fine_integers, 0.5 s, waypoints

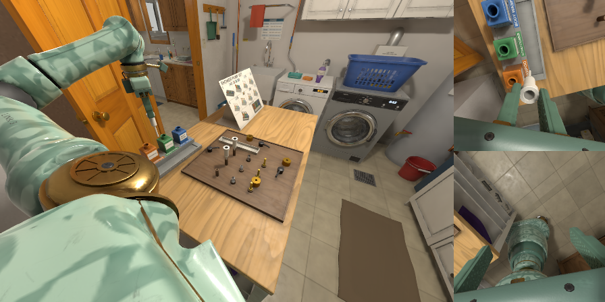R 432 -115 260, 0 0 -100, 0 -100 0, 110. L 193 634 258, 0 0 -100, -8 -100 0, 25. Base. Head 55 39. Camera 129 70 489, 45 63 -63, 82 -57 0
43195,-11518,26033,31412,9,14,11000,19341,63352,25816,-31354,1230,31,2482,0,0,0,9589,6833

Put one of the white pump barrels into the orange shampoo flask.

43215,-11481,26028,31405,9,23,11000,14544,67058,23023,-31379,1228,217,2215,-2,11,-1,9586,6833
